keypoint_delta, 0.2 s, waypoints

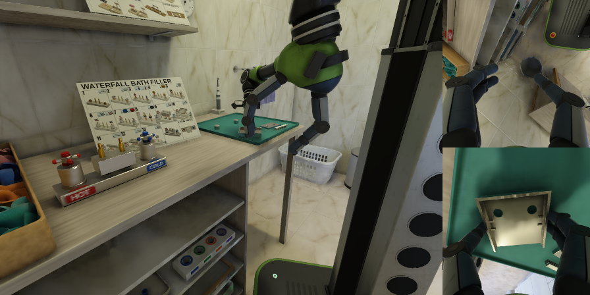R 126 290 961, 1 100 1, 17 -2 99, 94, tips 0 -56 145, 12 55 147, -12 55 147. L 83 112 332, -37 93 8, 90 38 -20, 60, tips 0 39 145, 12 -38 146, -12 -38 146. Base. Camera 314, -1 36 93, 100 2 0

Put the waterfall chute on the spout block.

R501460500501500515495500485t500524500i500480500m500481500 L500500500504502498496499500t500500500i500499500m500499500 B500501500
